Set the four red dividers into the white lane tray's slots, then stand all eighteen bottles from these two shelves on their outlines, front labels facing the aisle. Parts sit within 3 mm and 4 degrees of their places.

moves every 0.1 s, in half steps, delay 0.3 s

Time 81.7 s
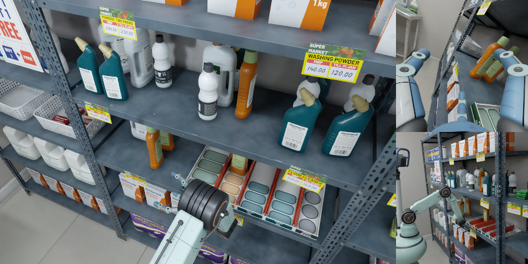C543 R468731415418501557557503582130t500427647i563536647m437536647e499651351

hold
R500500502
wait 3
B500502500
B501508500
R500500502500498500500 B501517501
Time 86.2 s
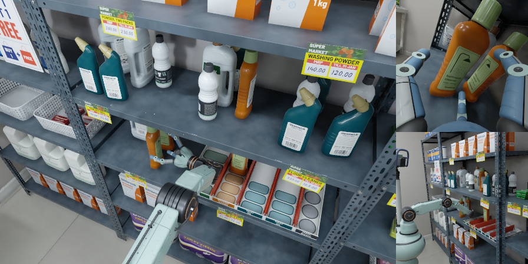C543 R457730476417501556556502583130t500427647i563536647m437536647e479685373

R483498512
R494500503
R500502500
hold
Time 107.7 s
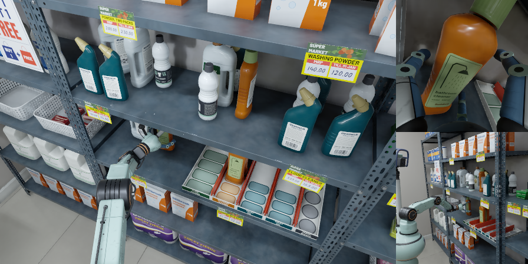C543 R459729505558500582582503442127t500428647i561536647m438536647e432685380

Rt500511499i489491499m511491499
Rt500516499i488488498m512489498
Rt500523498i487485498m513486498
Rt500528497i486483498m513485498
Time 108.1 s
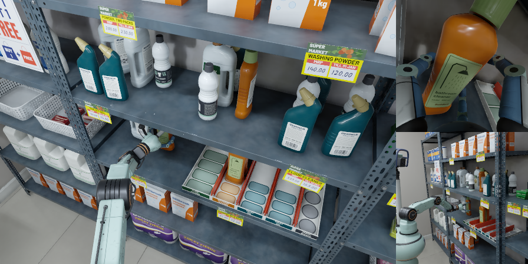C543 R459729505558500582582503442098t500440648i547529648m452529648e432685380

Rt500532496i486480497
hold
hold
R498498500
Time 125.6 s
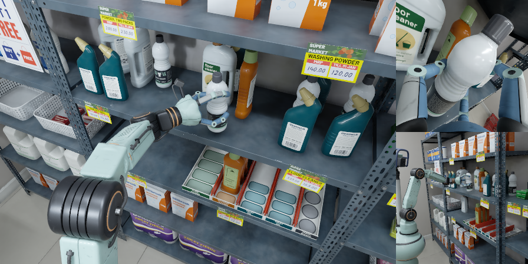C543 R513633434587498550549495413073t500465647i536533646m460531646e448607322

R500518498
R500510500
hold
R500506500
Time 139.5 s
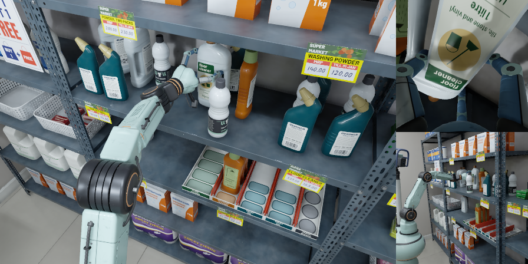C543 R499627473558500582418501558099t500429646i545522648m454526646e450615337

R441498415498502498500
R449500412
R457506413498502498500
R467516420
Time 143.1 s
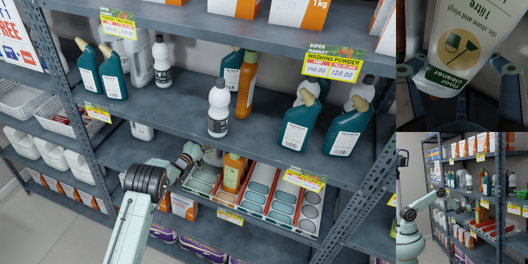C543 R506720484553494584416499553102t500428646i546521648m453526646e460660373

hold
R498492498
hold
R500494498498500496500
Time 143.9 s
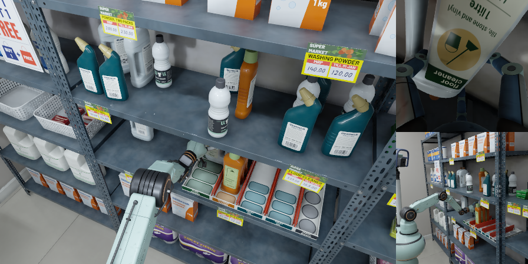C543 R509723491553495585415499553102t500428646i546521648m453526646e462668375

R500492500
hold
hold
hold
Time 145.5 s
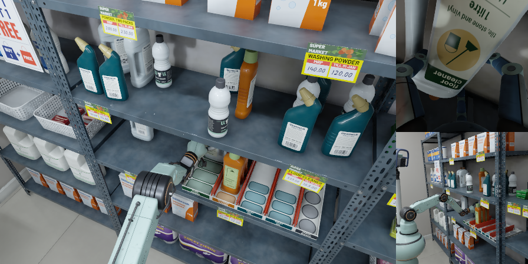C543 R508725493549491587413494548102t500428646i546521647m452525646e463672376

Rt500499500i502500500m500501500
Rt500496499i504499500m498501500
R500502500t500494499i506500500m496501500
Rt500489499i522513499m482510500
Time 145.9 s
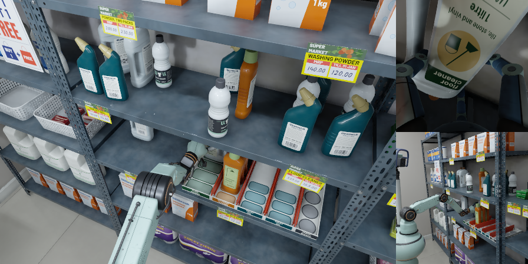C543 R508725493549490587413494548102t500428646i544523647m451526646e463673376

Rt500490500i526518497m482512500
Rt500492500i516513498m488509500
Ri504505499
R502502500t500495498i497500500
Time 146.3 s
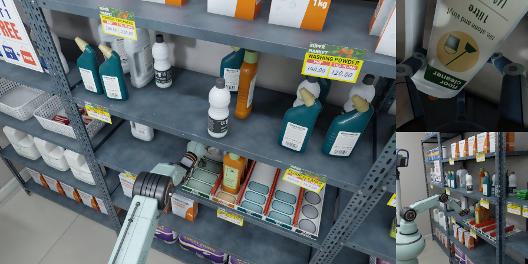C543 R508725493549491587413494548115t500423646i552525648m445529646e463673376

R500502502t500496498m501500500
hold
hold
Rt500498499
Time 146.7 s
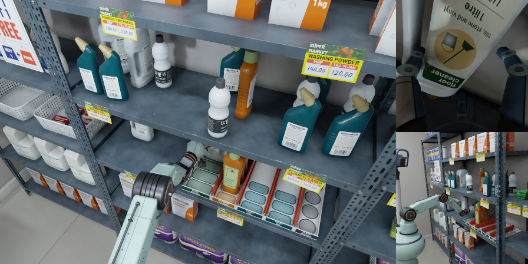C543 R508725493549490587413494548140t500419647i567538646m433538646e463673376

Rt500499499
Rt500499500
hold
R500502500t500500501
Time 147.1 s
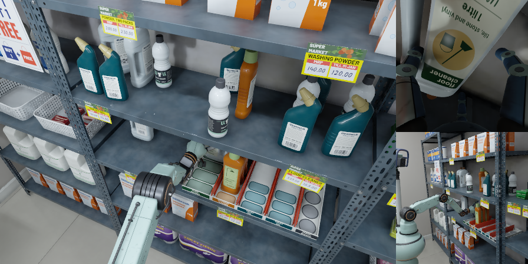C543 R507725493549491587413494548140t500418646i566538646m434538646e462673376

Rt500501500
Rt500501500
R500500502
hold
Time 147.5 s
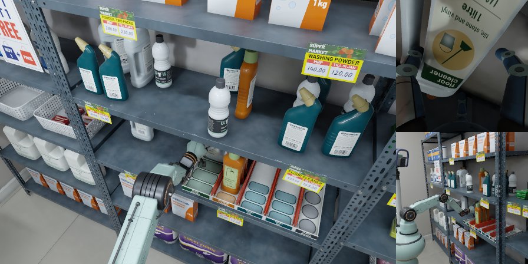C543 R508726493549491587413494548140t500418646i566538646m434538646e463674376

hold
R493500489
R488500479
R485498472
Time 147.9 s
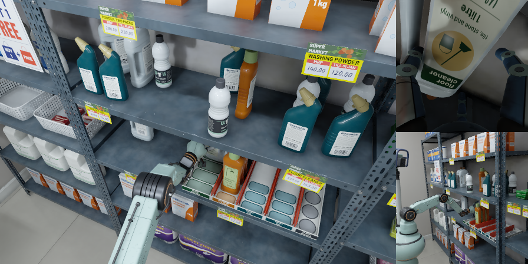C543 R508726493549491587413494548139t500419646i566538646m434538646e462674377

R483500468t500503500
R485498472t500505500
R486498476
R491500487
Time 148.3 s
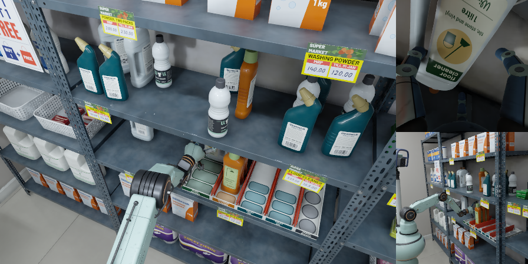C543 R505726489549491587413494548139t500419646i566538646m434538646e462670376

hold
hold
hold
hold
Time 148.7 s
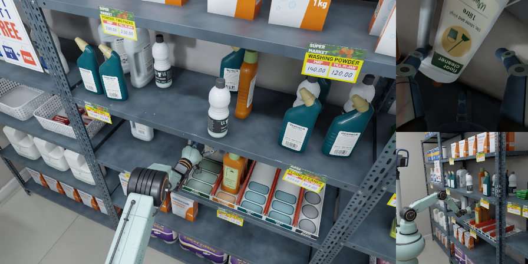C543 R502726484549491587413494548136t500424646i566538646m434538646e460666375

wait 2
R509502509496502502500
R516504520494506501500
R519504524494506499500
R519504524492506499500
R520502522492506499500
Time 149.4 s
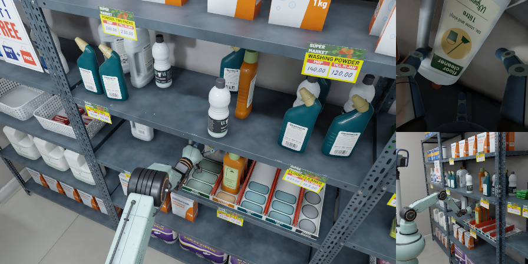C543 R504726486550492586413494550136t500424646i566538646m434538646e461666375

R520504522492506499500
R518504522492504499500
R514504518494504501500
R511502509
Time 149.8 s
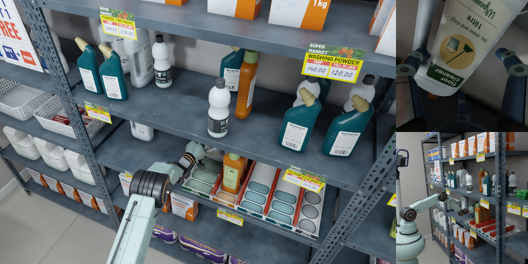C543 R508727491554497584416498554136t500424646i566538646m434538646e461670376

hold
hold
Rt500497499
hold
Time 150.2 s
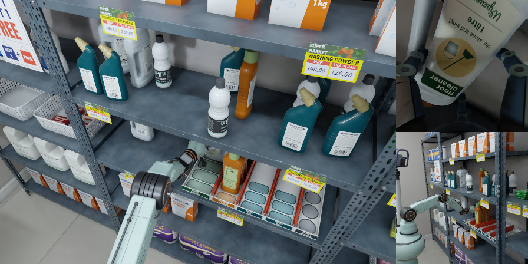C543 R511728494556500583417500556134t500426647i566538646m434538646e461673377

Rt500498500i488493502m512494502
Rt500506500i483490503m517491503
Rt500515502i484491502m516491502
Rt500515502i487493500m512493500
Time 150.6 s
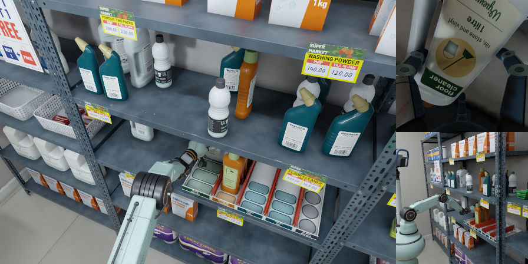C543 R511728494556500583417499556135t500425647i565538646m434538646e461673377

R498500502t500518502i491495499m509495499
Rt500520502i489493499m509494499
Rt500523501i488489498m510492498
Rt500527501i487487499m510489499
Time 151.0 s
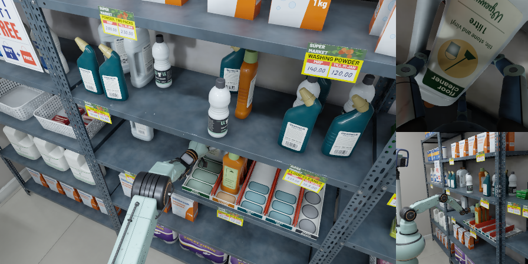C543 R512728494556500583417499556105t500432648i549530648m451529649e462673377

Rt500529500i489486499
Rt500531499i490487499m509489499
Rt500532498i491486499m508489499
hold
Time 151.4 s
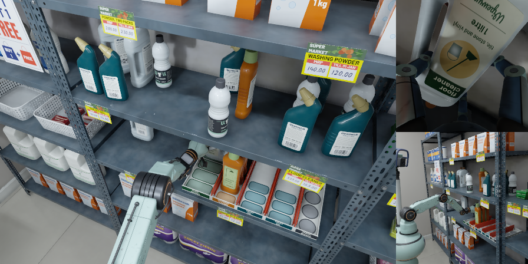C543 R511728494556500583417499556101t500436648i546531647m453531647e462673377

hold
R496490502
R496482502
R498482502
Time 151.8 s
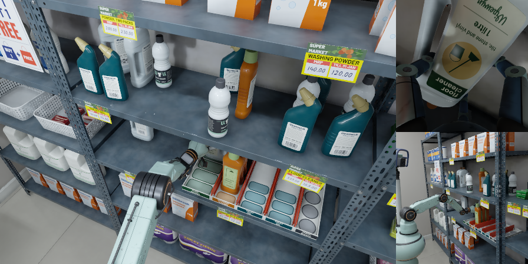C543 R511728494556500583417499556100t500440648i546533647m453534647e462673377

hold
R500492498500500498500
hold
R498490498
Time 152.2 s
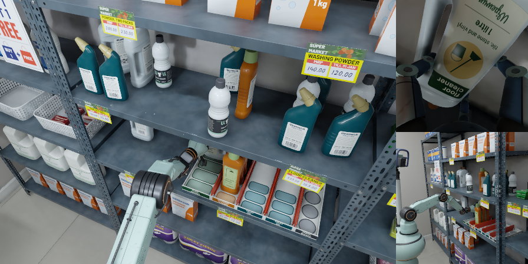C543 R511726495556500583417499556100t500442648i548534647m455536647e461672376

hold
hold
R500496498498500498500
hold
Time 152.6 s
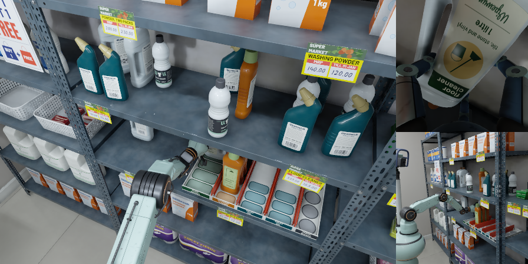C543 R511725495556500583417499556100t500442648i548534647m455536647e461672376

hold
hold
hold
hold
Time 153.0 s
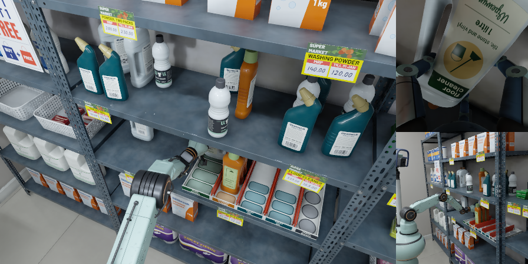C543 R511725495556500583417500556100t500442648i548534647m455536647e461671376

R498494496
hold
R498494498
hold
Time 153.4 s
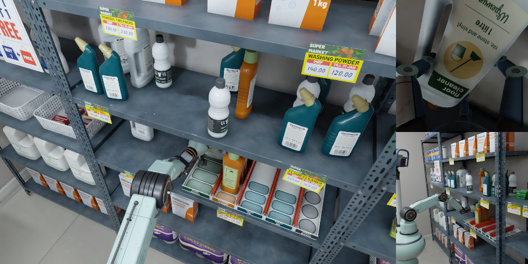C543 R511725494556500583417500556100t500442648i548534647m455536647e461671376

hold
R500496498
R500498496
R500500496500502500500
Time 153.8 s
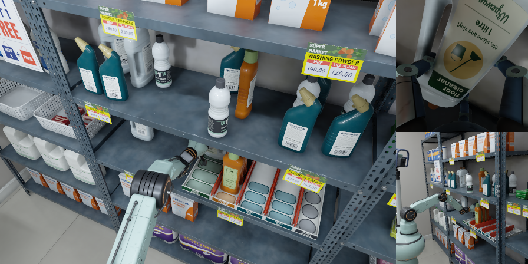C543 R511725494556500583417500556100t500442648i548534647m455536647e461671376

R499502494
R499504494500504502500
R501506492500504502500
hold
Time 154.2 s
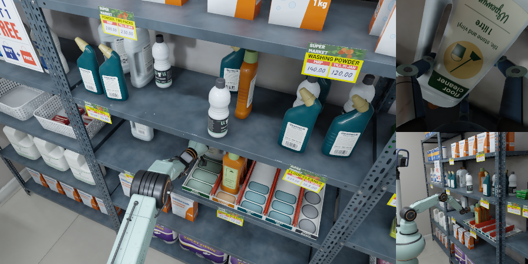C543 R511726494557501582418499557100t500442648i548534647m455536647e461671376

R498500498
hold
hold
R498504498500500502500t500503499i494493500m504494500
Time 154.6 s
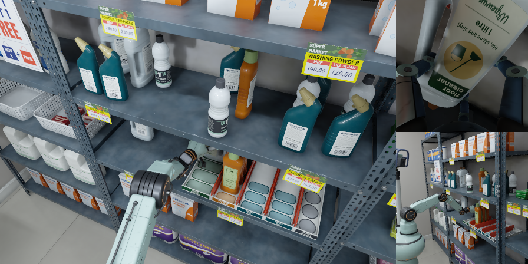C543 R511727493558501581419497558100t500442648i548534647m455536647e461672376

R498506500t500501500i500500501m501500500
Rt500498500i502501500m498501500
R496504502t500498501i504502500m496502500
R496504504t500492500i511504499m489503500
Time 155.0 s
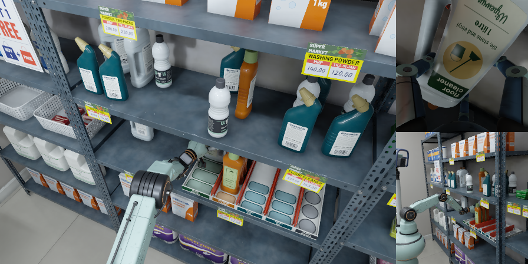C543 R511727493558501581419496558102t500440648i548534647m455536647e461672376

R496504504t500491499i513503499m486501500
R496500504t500492499i509500500m489499500
R496498504t500494498i504498500m494497500
R496498504
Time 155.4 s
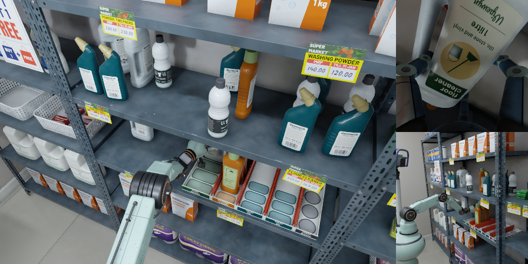C543 R510728493558502581419497558116t500433648i554537647m448538647e460672377

hold
R498500502t500500499i500499500
Rt500503501
hold
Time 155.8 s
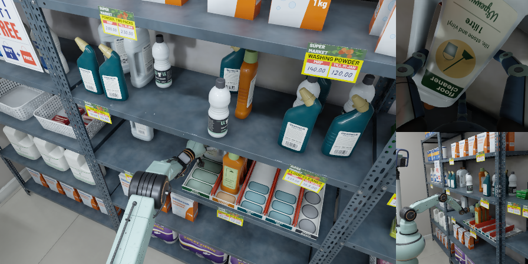C543 R509728494558502581419497558127t500426646i561536647m439536647e460673377

Rt500503501
Rt500503501
hold
Rt500503501
R500500504
hold
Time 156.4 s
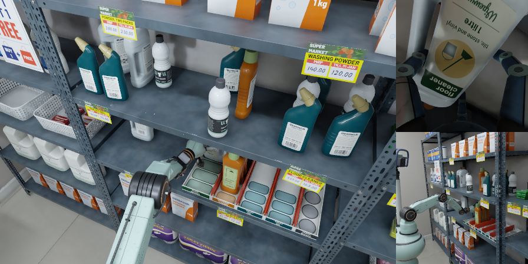C543 R509728494558502581419497558126t500428646i561535647m439536647e460673377

R500500502t500504501
hold
Rt500504500
hold
R502500500
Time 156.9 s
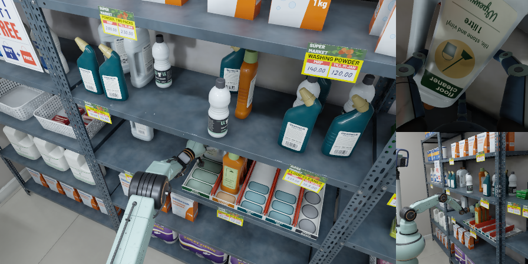C543 R509728494558502581419497558126t500428647i561535647m439536647e460673377

R502500498
hold
hold
R495500489
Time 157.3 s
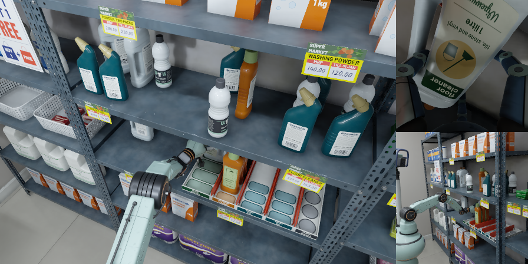C543 R510728494558502581419497558124t500430646i561535647m439536647e460673377

R488500477t500501501
R481500470t500500501
R477500467t500499500
R479500470t500498500
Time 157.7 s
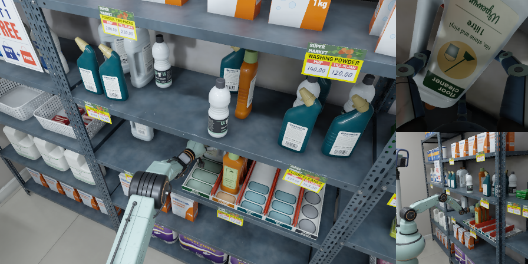C543 R510728494558502581419497558124t500431647i561535647m439536647e460672377

R483500474
R490500485
hold
hold
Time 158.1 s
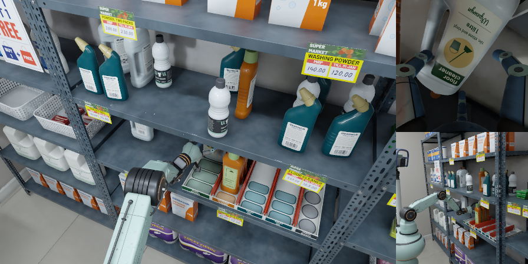C543 R505728486558502582419497558124t500431647i561535647m439536647e458666375

hold
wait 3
R500490482504496504500t500505500i496498500m503498500
R500478460507490509500
R502470444510488517500i496498500m503498500
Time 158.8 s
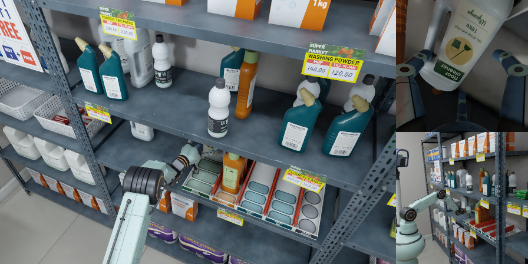C543 R503728484558502581419497558125t500430647i561535647m439536647e457664375

R503468438514486524500i497498500m503498500
R503466438517486528500t500501500
R503466440517486528500t500497500i499499500m500499500
R502468444515486530500t500505500i490494501m509494501
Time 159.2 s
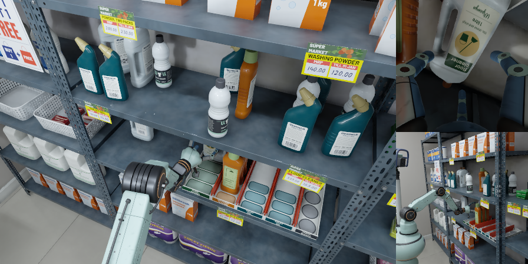C543 R503724475552502585416485552117t500434647i557533647m442534647e459656371

R504470444515488530500t500502500i499500500m501499500
R502470446515488530500t500508500i491495500m509495500
R502472448513488532500t500499499i504502499m497502499
R501472450513488532500
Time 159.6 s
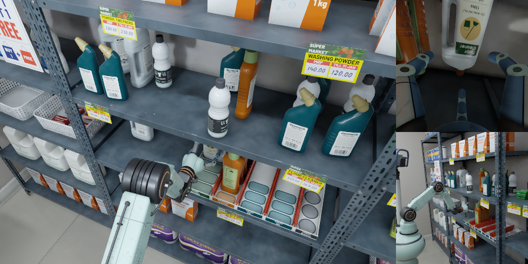C543 R503716462542502591417461539108t500436647i552530647m447530647e464643363

R501472450513488532500
R503472452510488533500i503502500
R503472452510488533500
R501474452511490531500
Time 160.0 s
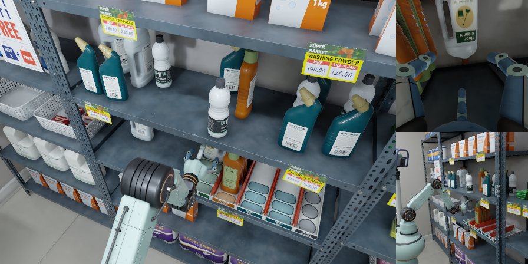C543 R503710450533502594426438527109t500437646i553531647m446531647e467634355

R501476454509490531500
R503474456508488533500
R503472454508488535500
R501474456506490533500
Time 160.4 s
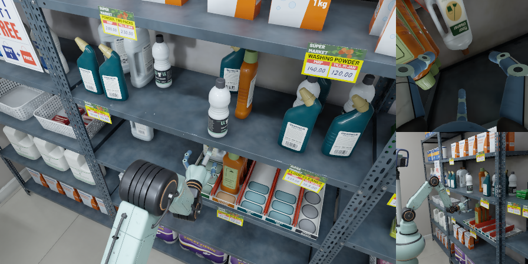C543 R503704440525502597442420517112t500436646i555532647m445532646e469627346

R501474456506490533500
R503474458506490535500
R505474458506488535500
R505474458504488535500
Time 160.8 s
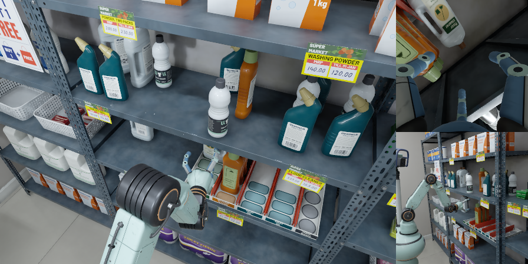C543 R503699430517502599464407508112t500436646i555532647m445532646e471620338

R504472462502490532500
R502470464502490532500
R504468466502490534500
R507464469502488534500
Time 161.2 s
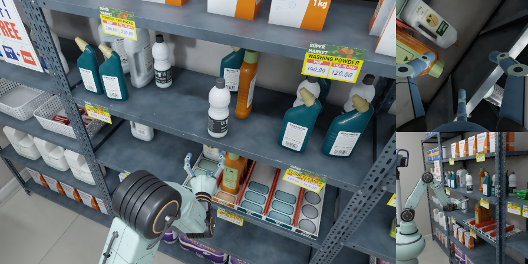C543 R503693420508502600489401503112t500436646i555532647m445532646e472616329

R509460471500488534500
R511458475500488534500
R512456479500488534500
R514452483498488534500
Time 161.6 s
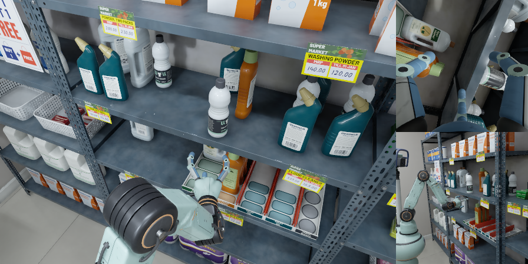C543 R504685413500502600515401502112t500436646i555532647m445532646e471611321

R516452486497488532500
R517452488496488534500
R517454490496488534500
R517454492496488534500
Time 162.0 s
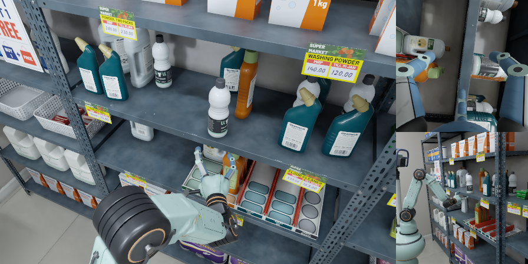C543 R506675408490502600540408506112t500436646i555532647m445532646e468608314

R519454494494488534500
R519454496494488534500
R520456498494488534500
R520456498492488533500
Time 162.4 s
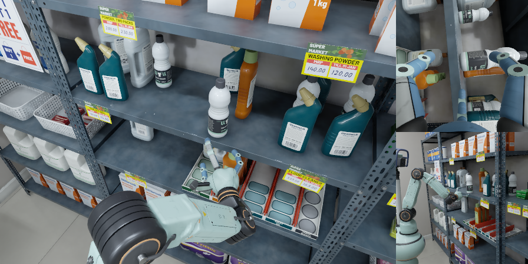C543 R510665406481502598561422513112t500436646i555532647m445532646e467607310

R520458498491488531500
R518458500490488533500
R518462502490488533500
R518464502491490531500
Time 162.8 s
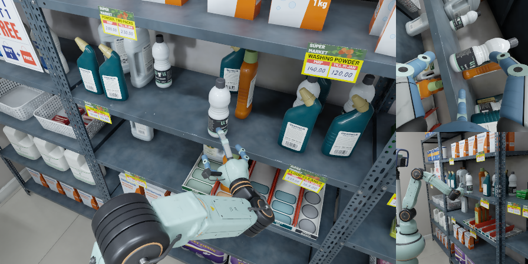C543 R514657405473502596575438522112t500436646i555532647m445532646e469607309

R518466504488490533500
R515468508488492533500
R513470511488492533500
R510476515487494531500
